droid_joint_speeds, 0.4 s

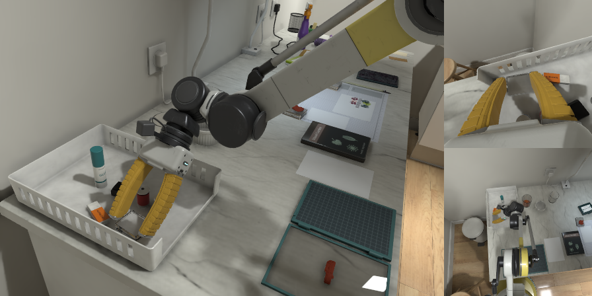R joints -38 57 136 45 91 89, 429 545 38, -45 55 -71, 77 64 0, 53. Torso joints 17. Camera -25 560 509, 78 -30 -55, -31 -95 9

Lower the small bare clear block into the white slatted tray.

[0.00, 0.08, 0.06, 0.01, 0.00, 0.00, 0.39, 0.000]
